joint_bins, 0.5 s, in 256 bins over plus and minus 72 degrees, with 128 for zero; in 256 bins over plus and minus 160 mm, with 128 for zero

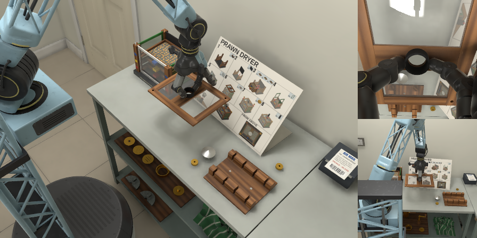R joints 46 29 19 118 -17 36 -11, 552 -284 197, 0 -1 -100, 100 -5 0, 35, tips 0 -31 175, 30 105 172, 0 27 177, -30 101 174. Torso joints 589. Camera -138 -921 1066, 47 48 -74, 71 -71 0

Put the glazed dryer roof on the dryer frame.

114 125 134 122 129 138 145 34 128 128 128 128 128 128 128 128 128 128 128 128 128
